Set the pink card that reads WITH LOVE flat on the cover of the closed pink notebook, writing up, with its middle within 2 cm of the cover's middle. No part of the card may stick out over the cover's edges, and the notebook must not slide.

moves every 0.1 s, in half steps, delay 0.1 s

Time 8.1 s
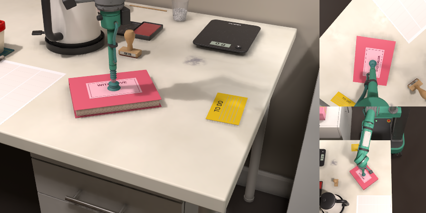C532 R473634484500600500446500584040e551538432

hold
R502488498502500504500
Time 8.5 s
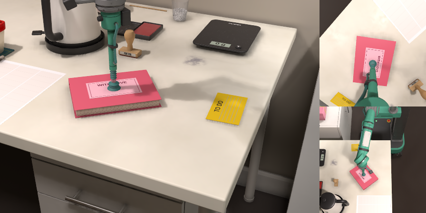C532 R472633484499600500446499584040e552535432

R502466498512500517500
R504470498514500522500
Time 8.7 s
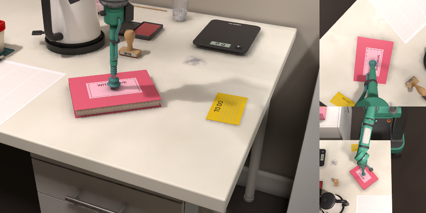C532 R473629484494600504446493584040e555526430

R506470499515500524500
R506468497515500524500
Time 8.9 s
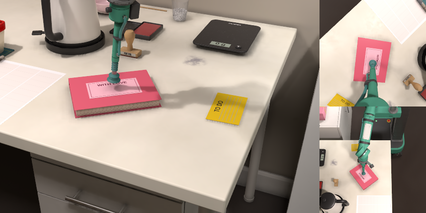C532 R473627484486599509447485583040e559517427

R504466496517500526500
R506462497519500528500
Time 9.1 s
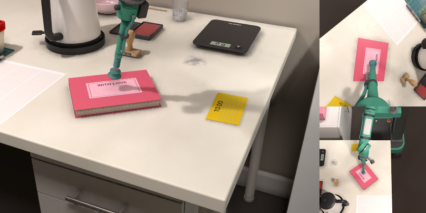C532 R473623483477596515449475582040e564509424

R509460495519500528500
R509462495519500530500
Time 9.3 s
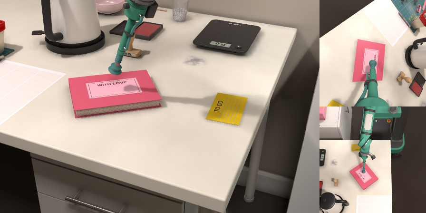C532 R474620483467592522452464580040e570502420

R509464495521500531500
R511462495521500531500
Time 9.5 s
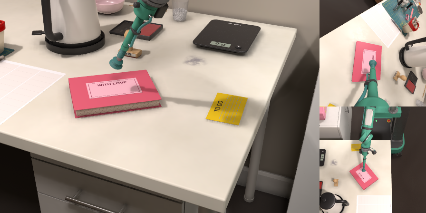C532 R475616482457586528457453577040e575496417

R511462491521500531500
R513464493521500531500
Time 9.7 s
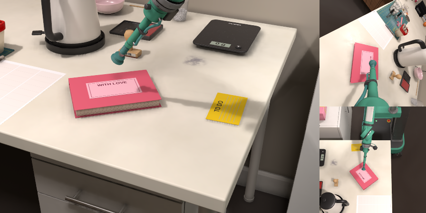C532 R476612482447578535463442573040e580493413

R513466491519500528500
R513470493515500524500
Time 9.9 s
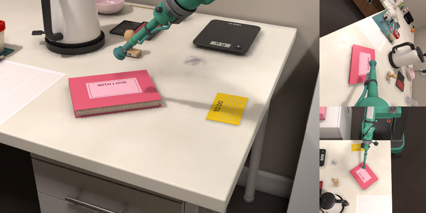C532 R477608481439568540470433568040e584491411

R511480495512500517500
R504490498
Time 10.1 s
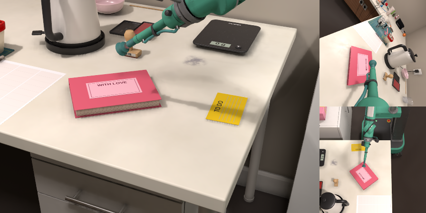C532 R478605480433560544477427564040e587491409

hold
hold
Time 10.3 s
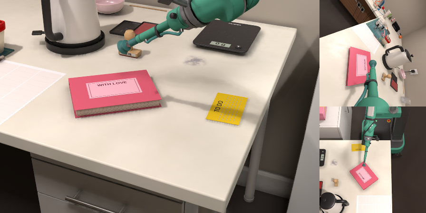C532 R479604480431556546479424562040e587491408

hold
hold
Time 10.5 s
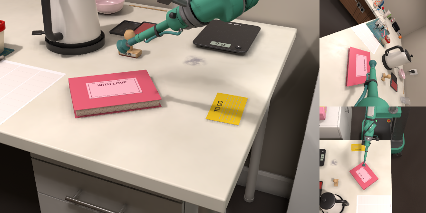C532 R479604480431556546479424562040e587491408

hold
hold
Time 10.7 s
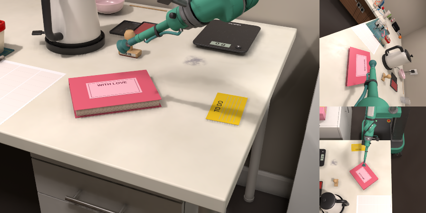C532 R479604480431556546479424562040e587491408

hold
hold
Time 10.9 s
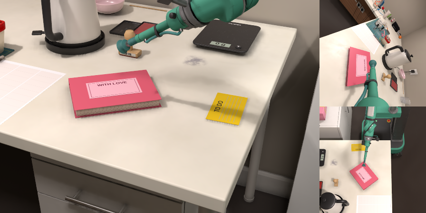C532 R479604480431556546479424562040e587491408

hold
hold
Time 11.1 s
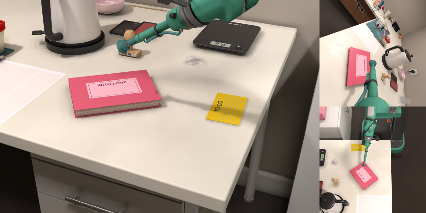C532 R479604480431556546479424562040e587491408

done
